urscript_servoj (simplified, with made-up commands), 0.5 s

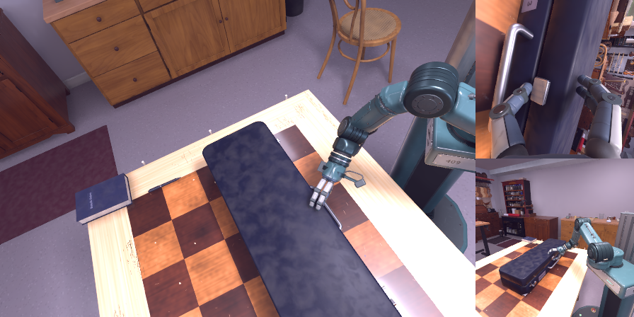R joints -21 117 58 94 80 57 -147, 333 -350 883, 80 -22 -56, 54 -14 83, 65, tips 0 -40 122, 10 39 123, -10 39 123. Torso joints 681. Camera 722 -297 1694, -48 -34 -81, -35 92 -18
servoj([-0.3589, 2.0473, 1.0143, 1.6480, 1.3914, 0.9904, -2.5664])
rq_move(99)
set_thumb([0.000, -0.040, 0.122])
set_index([0.010, 0.039, 0.123])
set_middle([-0.010, 0.039, 0.123])
set_torso([0.681])

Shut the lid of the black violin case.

servoj([-0.3579, 2.0473, 1.0325, 1.6422, 1.3968, 0.9860, -2.5800])
rq_move(106)
set_thumb([0.000, -0.037, 0.122])
